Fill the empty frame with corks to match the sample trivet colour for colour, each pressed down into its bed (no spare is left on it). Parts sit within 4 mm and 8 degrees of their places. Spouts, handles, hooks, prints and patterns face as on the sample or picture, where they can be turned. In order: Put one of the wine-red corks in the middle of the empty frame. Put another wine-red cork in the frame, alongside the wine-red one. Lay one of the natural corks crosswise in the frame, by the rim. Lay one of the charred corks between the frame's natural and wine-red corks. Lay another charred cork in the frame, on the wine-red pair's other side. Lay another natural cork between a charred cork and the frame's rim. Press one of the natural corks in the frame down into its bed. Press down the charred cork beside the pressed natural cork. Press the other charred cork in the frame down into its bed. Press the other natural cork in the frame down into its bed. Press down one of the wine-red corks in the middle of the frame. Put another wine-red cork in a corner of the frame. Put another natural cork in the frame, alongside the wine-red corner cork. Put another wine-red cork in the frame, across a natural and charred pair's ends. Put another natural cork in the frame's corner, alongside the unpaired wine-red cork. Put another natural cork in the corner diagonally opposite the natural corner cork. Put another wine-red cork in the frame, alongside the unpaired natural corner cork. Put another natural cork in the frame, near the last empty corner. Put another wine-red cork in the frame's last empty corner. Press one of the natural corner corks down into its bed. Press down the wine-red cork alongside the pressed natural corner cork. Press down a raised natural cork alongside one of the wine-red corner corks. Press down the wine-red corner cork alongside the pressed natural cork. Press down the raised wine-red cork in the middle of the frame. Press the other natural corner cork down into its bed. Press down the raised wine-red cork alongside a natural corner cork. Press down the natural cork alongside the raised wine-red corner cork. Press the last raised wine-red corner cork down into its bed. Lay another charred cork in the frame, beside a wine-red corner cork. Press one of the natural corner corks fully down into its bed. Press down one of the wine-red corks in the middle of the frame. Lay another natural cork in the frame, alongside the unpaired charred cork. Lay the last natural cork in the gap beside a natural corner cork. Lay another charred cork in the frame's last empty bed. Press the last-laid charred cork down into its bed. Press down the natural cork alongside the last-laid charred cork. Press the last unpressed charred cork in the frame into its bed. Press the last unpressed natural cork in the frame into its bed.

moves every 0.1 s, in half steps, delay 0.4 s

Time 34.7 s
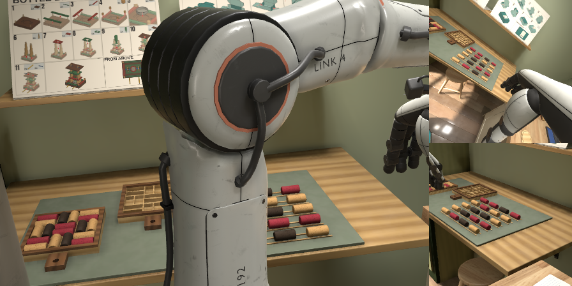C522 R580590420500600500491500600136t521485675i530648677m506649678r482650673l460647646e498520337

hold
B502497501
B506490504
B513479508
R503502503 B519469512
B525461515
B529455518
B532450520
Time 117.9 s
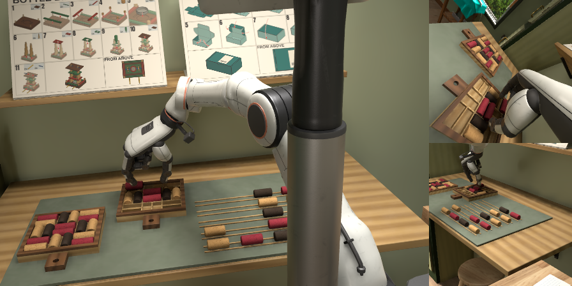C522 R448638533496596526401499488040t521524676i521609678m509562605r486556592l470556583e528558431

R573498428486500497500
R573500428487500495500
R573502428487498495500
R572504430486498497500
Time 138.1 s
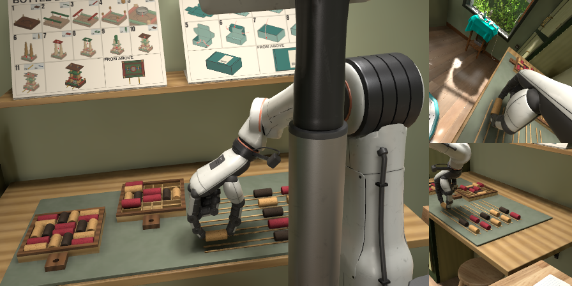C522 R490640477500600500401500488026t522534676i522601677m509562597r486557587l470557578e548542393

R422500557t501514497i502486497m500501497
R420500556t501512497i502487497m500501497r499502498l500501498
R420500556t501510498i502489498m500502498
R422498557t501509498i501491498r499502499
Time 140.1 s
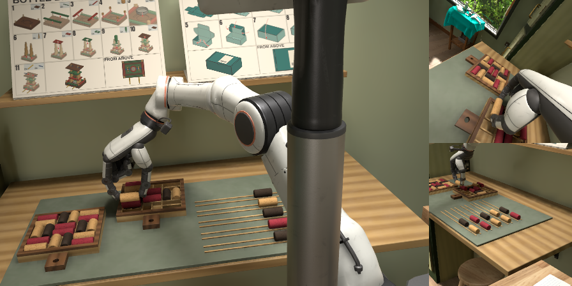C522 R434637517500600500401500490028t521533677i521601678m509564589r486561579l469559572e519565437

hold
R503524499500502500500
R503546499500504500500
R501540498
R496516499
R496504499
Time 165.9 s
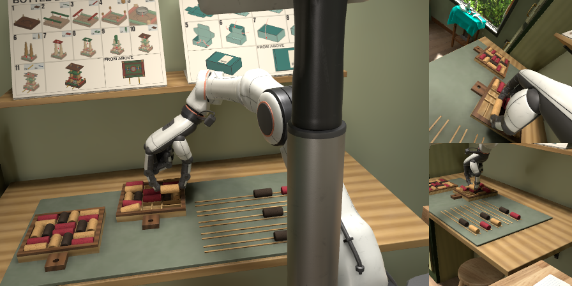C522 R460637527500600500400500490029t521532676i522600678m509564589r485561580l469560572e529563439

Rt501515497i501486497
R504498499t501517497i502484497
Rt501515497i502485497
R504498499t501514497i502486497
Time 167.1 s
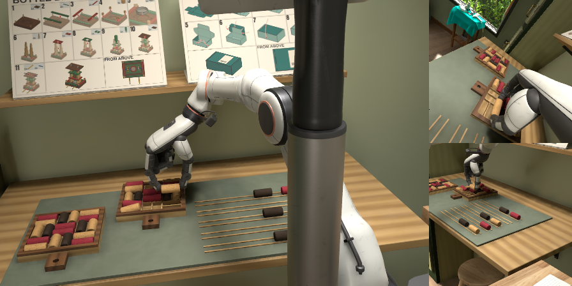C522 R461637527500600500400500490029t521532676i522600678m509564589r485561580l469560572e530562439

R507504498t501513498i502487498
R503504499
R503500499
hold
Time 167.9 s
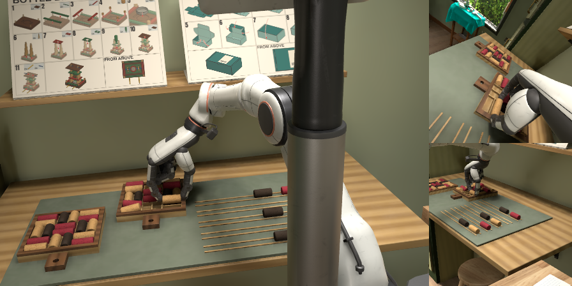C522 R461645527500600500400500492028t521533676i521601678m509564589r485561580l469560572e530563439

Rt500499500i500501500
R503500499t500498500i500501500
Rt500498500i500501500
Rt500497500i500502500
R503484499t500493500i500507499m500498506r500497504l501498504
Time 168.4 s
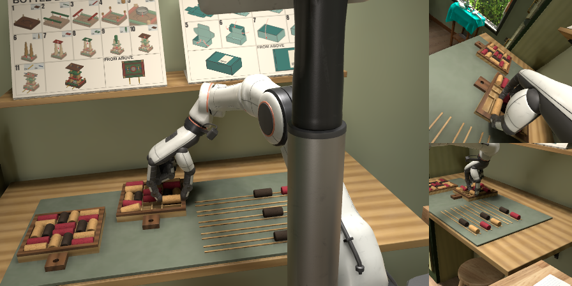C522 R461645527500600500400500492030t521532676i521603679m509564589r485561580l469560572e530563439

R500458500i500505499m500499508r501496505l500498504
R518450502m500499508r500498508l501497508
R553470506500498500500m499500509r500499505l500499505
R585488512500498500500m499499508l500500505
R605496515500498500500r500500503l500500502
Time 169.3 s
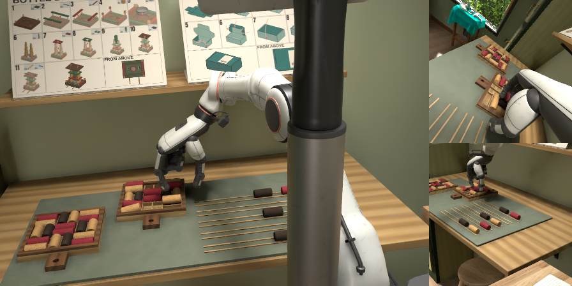C522 R471638528500600500400500491040t521524676i521609678m509562603r486557588l469557580e534561438

R614500514l501499501
R615500516499498497500
R615500516l500499501
R613502516498498499500
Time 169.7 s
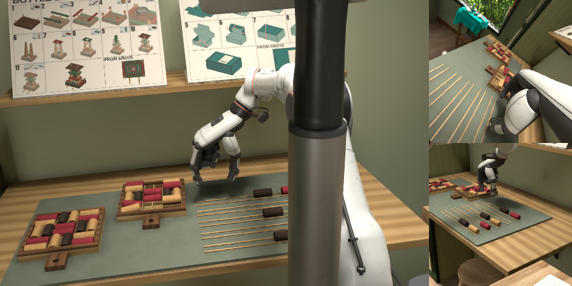C522 R495638532499600501401499489040t521524676i521609678m508561605r486557592l469557583e543560439

R610506514
R600512513497498497500
R583512511
R561512507499498497500
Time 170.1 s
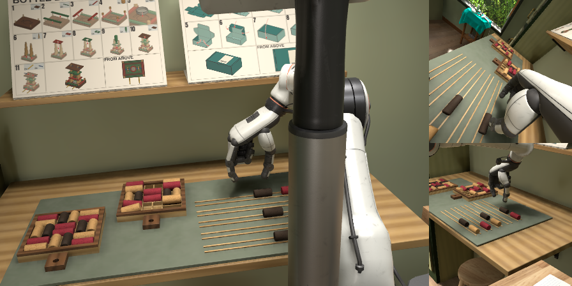C522 R520638535499600501401499488040t521524676i521609678m508561605r486557594l470556584e551561441

R539508504
R516504502
hold
hold
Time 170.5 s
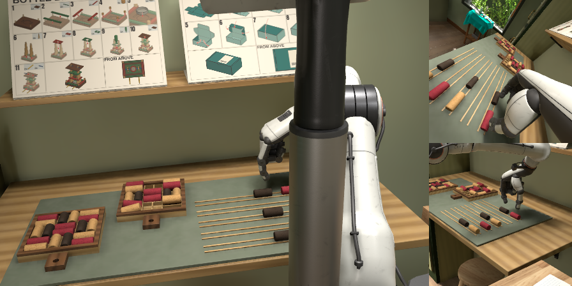C522 R541639538499600500401499487040t521524676i521609678m508561605r486557594l469555585e559566446

hold
hold
hold
hold
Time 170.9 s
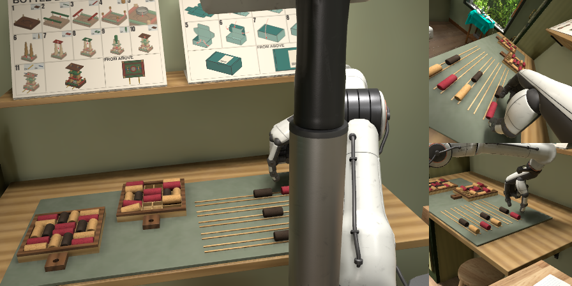C522 R546641539500600500401500486040t521524676i521609678m508561605r486557594l469555585e561568448

R499498497
hold
R499498497
R499498497
hold
R501502498t500503500i500498500
R501522498t500506500i500492500
R503542497i500490500
R501540496t500505500i500496500
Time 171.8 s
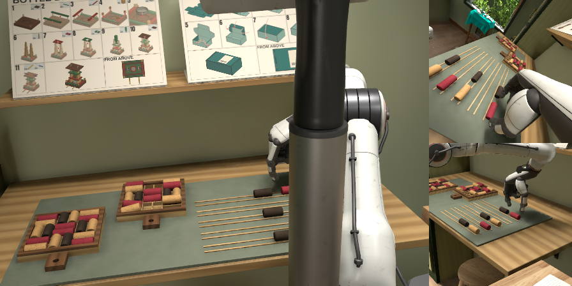C522 R546641539500600500401500486040t521524676i521609678m508561605r486557594l469555585e561568447

R501524498t500504500i500496500
R501508498t500499500i500500501
Rt502513498i502485498m500500498r500500498l501500498
R501498498t503528493i504471492m500500496r500500496l501501496
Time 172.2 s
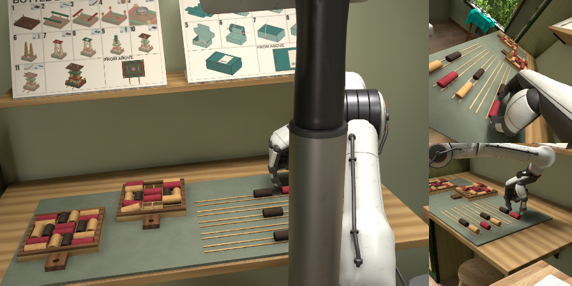C522 R546648539500600499401500486030t521530676i521602678m509561605r486557594l469555585e561569448

R499494497t503535490i504465489m500500495r500500496
R499478497t502529493i503472492m500500495r500500496l501501496
R496458499t502526494i503475493m500500496r500500496l501501496
R481446495t501522495i503479495m500500496r500500496
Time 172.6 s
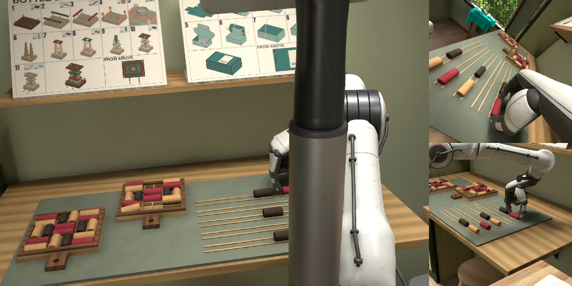C522 R546649539500600500401500486027t522532676i522599678m509561603r486557592l470556583e561569448

R458448487t501518496i502483496m500500496r500501496l500501497
R430460481500502500500t501514497i502486497m500500496r500501496l500501497
R413474477t501512498i502489498m500500496r500501496l500501497
R401486475t500511498i501490498m501501496r500501496l500501497
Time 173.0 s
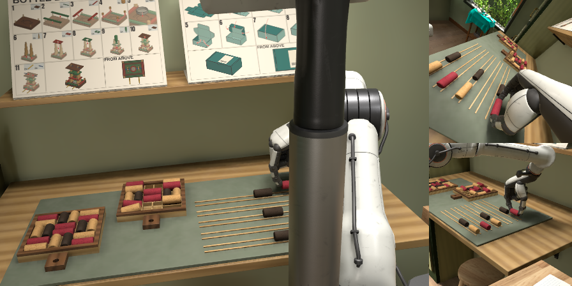C522 R546643539500600500401500486026t521532676i521599678m509561597r486557587l470557578e561568448

R401494475500502500500l500501497
R398498476t501510498i501490498m500502498r499502498
R399498474m500502498
R399500474501502503500
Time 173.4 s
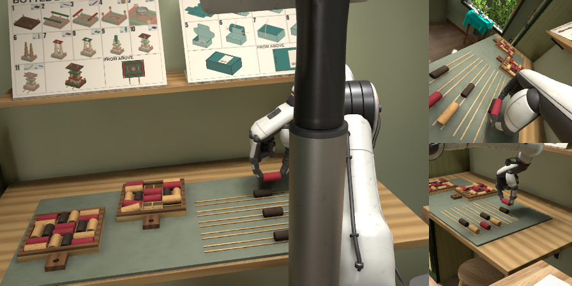C522 R530636535500600500401500487027t521532676i522599678m509562592r486558582l470558575e555563443

R401498475t501513498i501488498r500502499
R401498475t501514497i502487497
R401498475501502503500t501515497i502486497
R400498477t501514497
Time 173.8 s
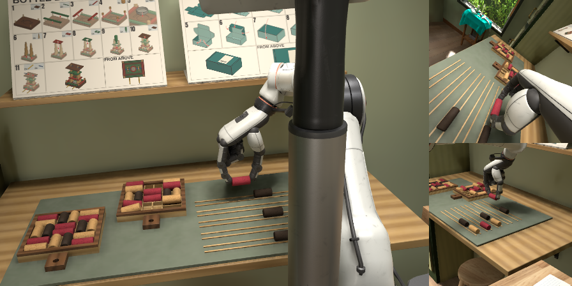C522 R507636530501600499401501488029t521532676i522600678m509564589r486560580l469559572e547559438

R402498477i501486497
R410502478
R420504480501502503500t501515497
R438504484
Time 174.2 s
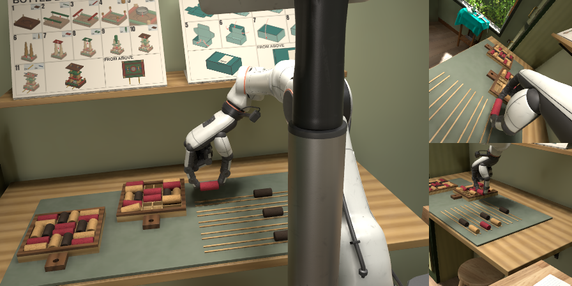C522 R482636524501600499401501489028t521532676i522600678m509564589r486561579l469559572e538557434

R455502488t501514497
R479500494
hold
hold
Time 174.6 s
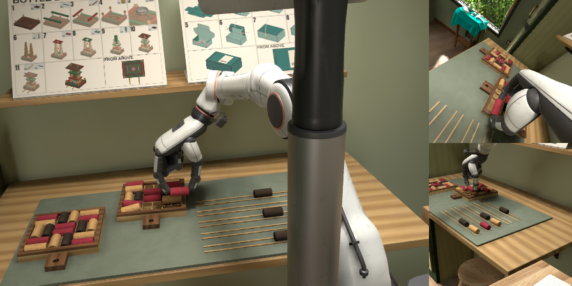C522 R466637521501600499400501490028t521532676i521600678m509564589r486561579l469559572e533557433

hold
hold
hold
hold
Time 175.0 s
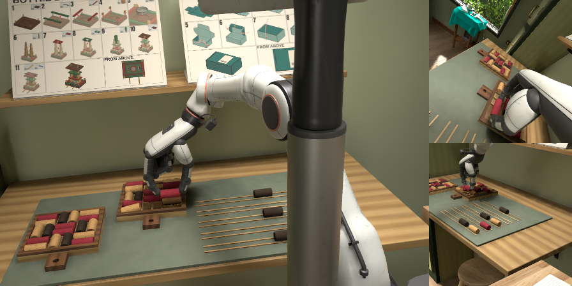C522 R461637520500600500400500490028t521532676i521600678m509564589r486561579l469559572e531558433

R504496499
hold
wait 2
R501526498
R501548498500502500500
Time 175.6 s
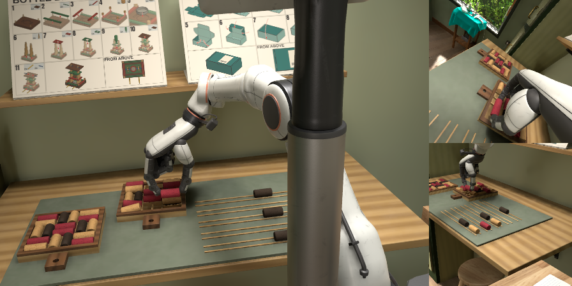C522 R461637520500600500400500490028t521532676i521600678m509564589r486561579l469559572e531558433

R504540499
R507516498
R507506498
R504506499
hold
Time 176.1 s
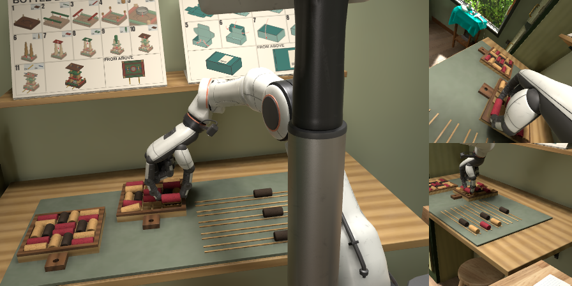C522 R461644520500600499400500491028t521532676i521600678m509564589r486561579l469559572e531558434

Rt500515498i502485497
Ri502484497
Rt500516497
Rt500511498i501488498
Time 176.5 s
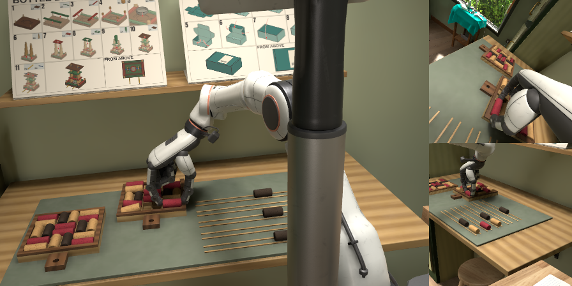C522 R462645520500600500400500491028t521533676i521600678m509564589r486561579l469559572e531559434

Rt500504499i500496499
R503502499t500499500i500500499
Rt500498500i500501500
Rt500498500i500501500
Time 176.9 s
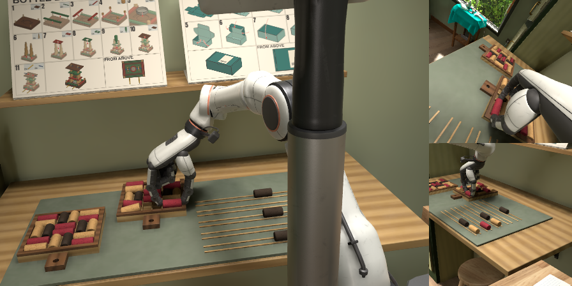C522 R462645520500600500400500491028t521533676i521600678m509564589r486561579l469559572e531559434

Rt500497500i500501500
R501494498t501496500i501503500
R501472498t501495500
R501452498t500497500m500499503r500499502l500499502
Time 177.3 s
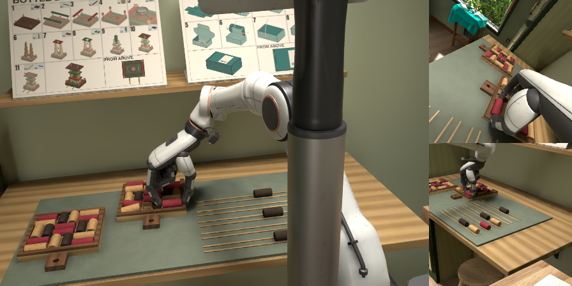C522 R462646520500600500400500491030t521532676i521603678m509564589r486561579l469559572e531559434

R501460498t500499500m500498509r500498506l500498505
Rm500497510r500498505
Rm499498510r500498509l501498507
Rm499500508r500500506l501499505
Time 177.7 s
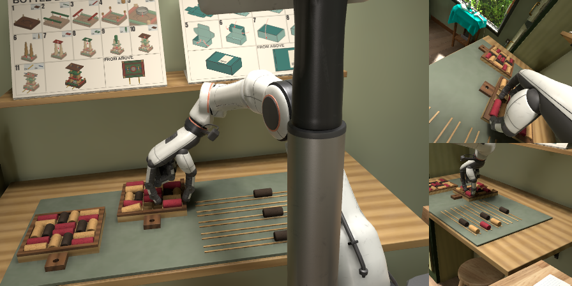C522 R462641520500600500400500491037t521527676i522606678m509564589r486561580l469559572e531558433

Rt500502500i500498500m499501506r500499508l501499507
R497494497t500508500i500492500
R491492497t500511500i500488500
R480494497t500511500i500488500
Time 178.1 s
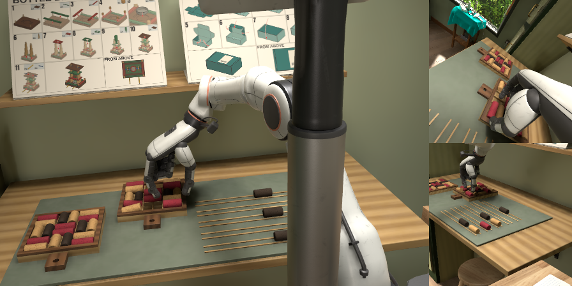C522 R462639520500600500400500491035t522527676i522606678m509561601r486558588l469556579e531558433

R470498495500498500500t500510500i500488500
R460500494t499509500i500488500
R453500494t500509500i500493500
R449498494t500508501i500494500
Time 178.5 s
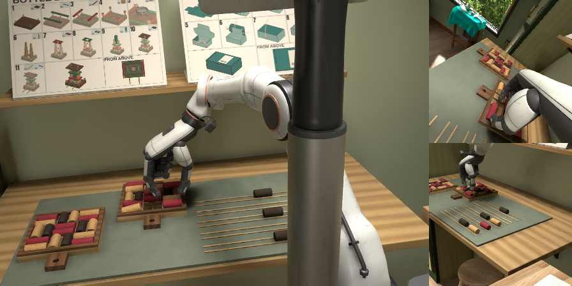C522 R460638520500600500400500491023t522535676i522597678m508562605r486557594l470556585e531558433

R446500491t501506498i501490497m500500499r500500499l500500499
R448500492t500499500i500497500m500500501r499500500l501500500
R451498493t500502499i500498499
R460498494t501514496i502489496m500500498r500500498l501500498
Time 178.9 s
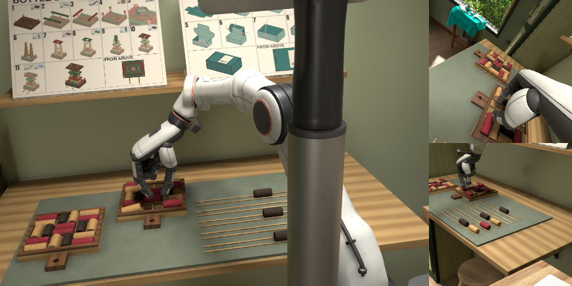C522 R451638519500600499400500490005t521547676i522585678m508562605r486557594l470556585e527560435

R465498496t500500501i500502501m501500500r501500500l500500501
R475500497t499500500i500500501l500499500
R486504497502498501500t500501500i500499500m500500495r500500496l500500496
R496510499t499498501i499503501m499500500r499500500l501500500
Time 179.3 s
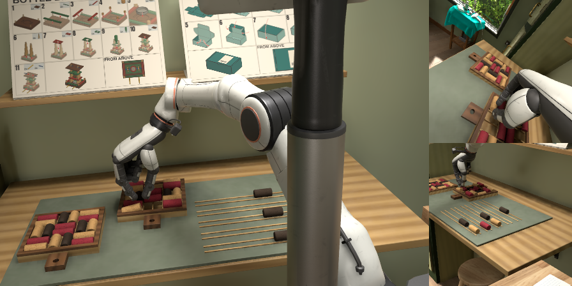C522 R438639518501600499400501490000t522553675i523577676m508562605r486557593l470556584e521564437

R503514499t500497501i499505501l500500501
R509514499m500500503
R513512500m500500501r500500501
R513514500
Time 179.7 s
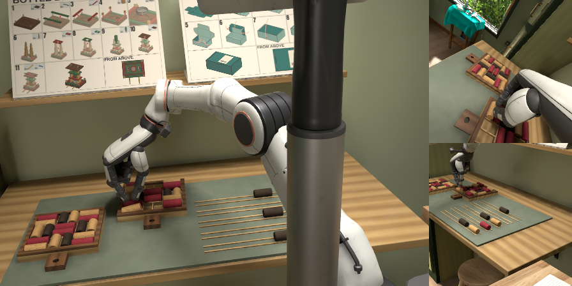C522 R434640518501600500401501489000t522555675i524576677m509562602r486557591l470555582e519566437

R509520499t500496502
R503530499t499493503
R499538497t499492503
R499542497t499491503
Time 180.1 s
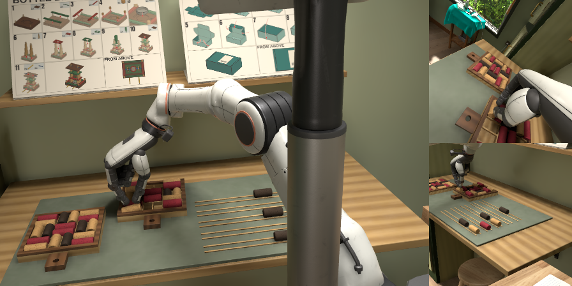C522 R435642518500600501401500489000t522556675i523582678m509562605r486557593l469555584e519565437

R498538499t499490503
R498512499t500490503
R501488498497500501500t500489503
R503484499
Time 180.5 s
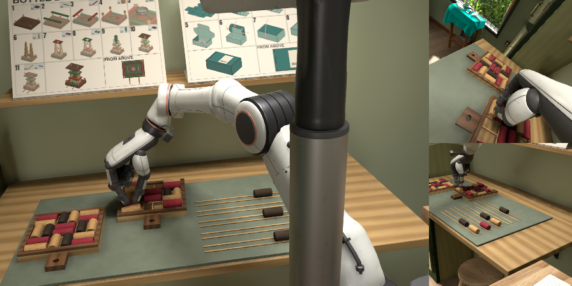C522 R435642518500600501401500490000t521555675i523582678m509562605r486557593l469555584e519565437

R504486499
Rt500504499
Rt500506498
R501498503
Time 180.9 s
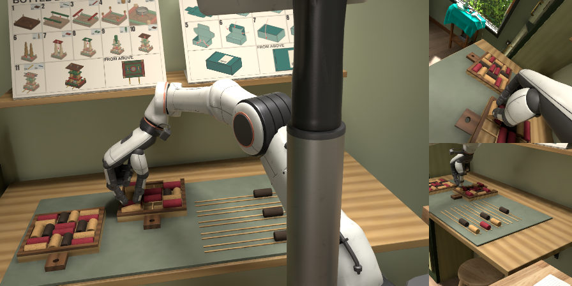C522 R434641517501600500401501490003t521547678i523582678m509562605r486557593l469555584e519566437

R499498525t500503499
R499502544
R502510535
R500514511
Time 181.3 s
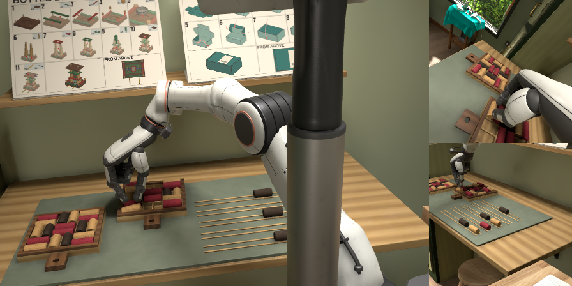C522 R434640518500600500401500490001t521549677i523582678m509562605r486557593l469555584e519565437

R495512496
R493512495
R494510498
R498508499
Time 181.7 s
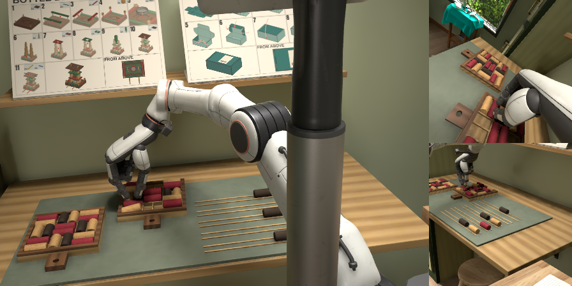C522 R434642525500600500401500490000t521551677i523582678m509562605r486557593l469555584e517572443

R504514499
R509524499
R509526499
R508522501i500501500
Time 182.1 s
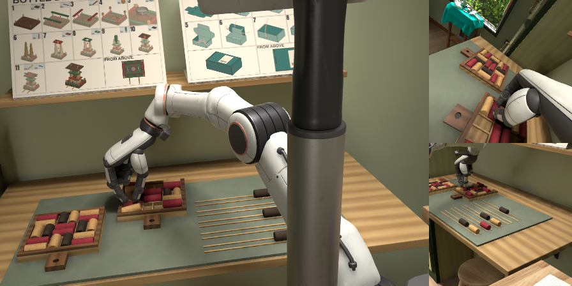C522 R432644524500600500401500490000t521551677i523581678m509562605r486557593l469555584e516572443

R508496501
R508472501i500501500
R506466500
Ri499500500
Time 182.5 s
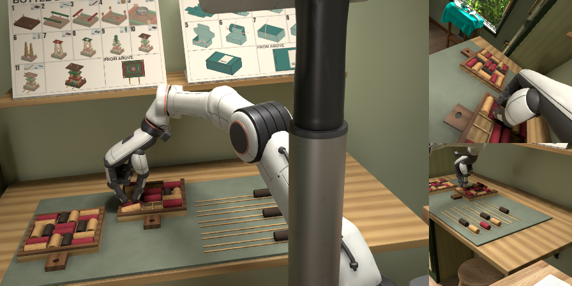C522 R433644524499600500401499490000t521552676i522582678m509562605r486557593l469555584e517572443

Ri499500500
Ri500500501
R501496503502500501500i500500501
R499494527510500502500i500499500
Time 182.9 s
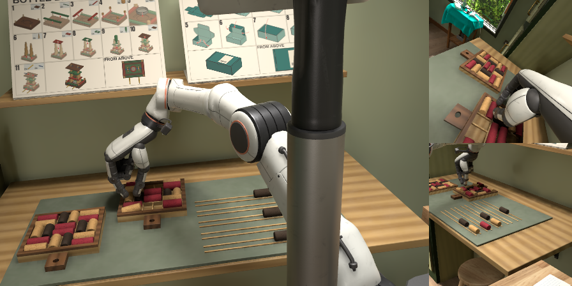C522 R434640524500600500401500490000t521551676i523582678m509562605r486557593l469555584e517571443

R498492552516500502500i500500499
R498496565520500503500i500500499
R495498566522500504500
R495500554522500504500
R499506538523500502500
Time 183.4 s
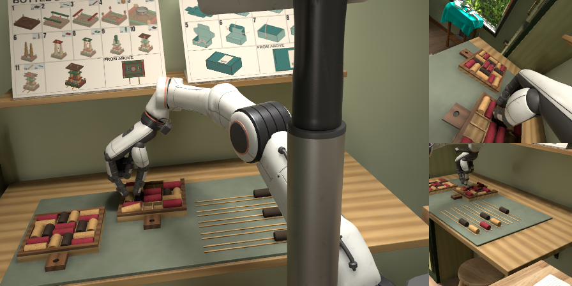C522 R433639529500600505401500490000t521551676i523582679m509562605r486557593l469555584e516574445

R501516520
R502528505506500502500
R502534501
R503538499
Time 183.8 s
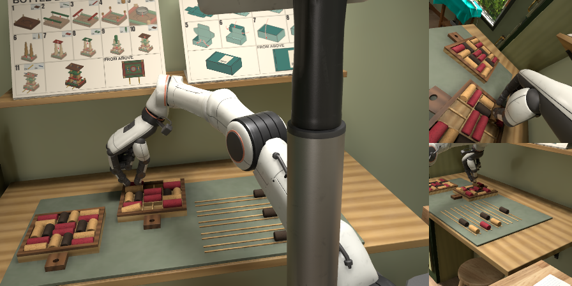C522 R432640543498598519401500490000t521551676i523581678m509562605r486557593l469555584e515577448

R502532501
R504522501i499503501
R503496503t499502499i500501500
R504472508503500499500t500506498i501496499m500500497r500500497l501501498
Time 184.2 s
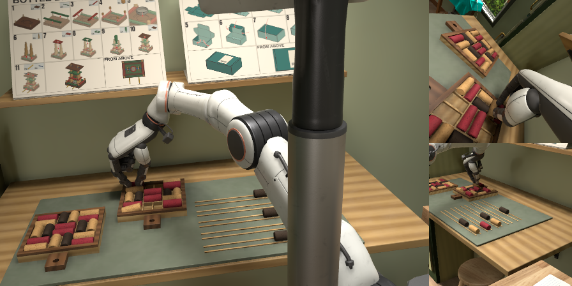C522 R431643544497597524401500490000t522552676i523581677m509562605r486557593l469555584e516577447

R501466526512500502500t500509498i501492498m500500495r500500496l501501496
R499478538520498503500t499497501i499502501m500500501r500500501l501500501
R501510528516500502500m500500503l500500502
R501530509m500500503
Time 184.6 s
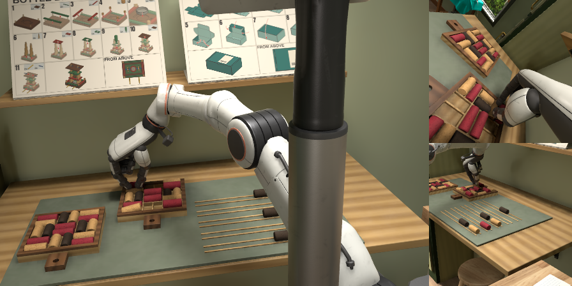C522 R431644544498597524401500490000t522552676i523581677m509562605r486557593l469555584e516577447

R501534498m500500501l500500501
R503538499i500502501
R503532499t501499501i499503501
R505522498i499505501
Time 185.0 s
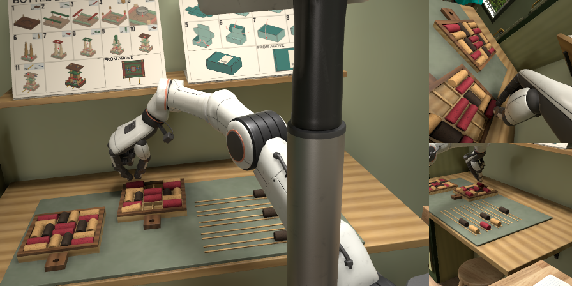C522 R431642551497594534401500490000t521552676i523580678m509562605r486557593l470556584e516577447

R504498499t502500501i499506502
R506472496496500499500i499506501
R521466484492500499500i499505501
R541474470490500498500i500501500
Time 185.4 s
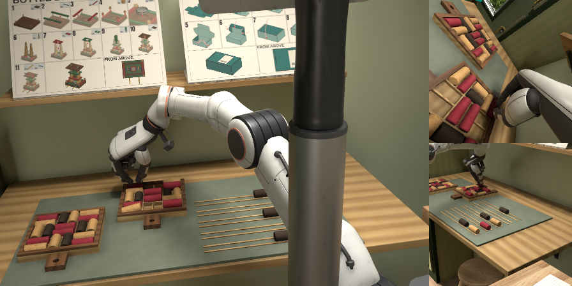C522 R431644551496593535401499490000t520551676i523579677m509562605r486557594l470555585e516576447

R549492465485500499500t499500499i500499500
R547496464484500498500i500498500
R547500464478500496500
R548504468474500497500
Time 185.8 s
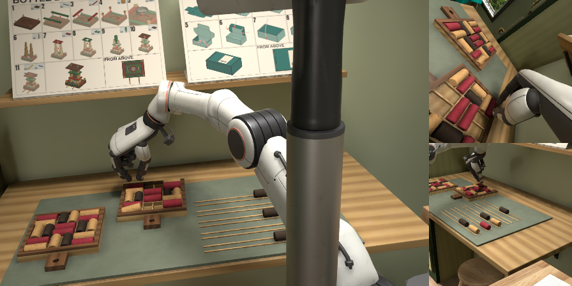C522 R432640550497595532401500490001t522551677i522584678m509562606r486557594l470555585e516575447

R531516479482500498500
R512528491
R501532496
R503534499
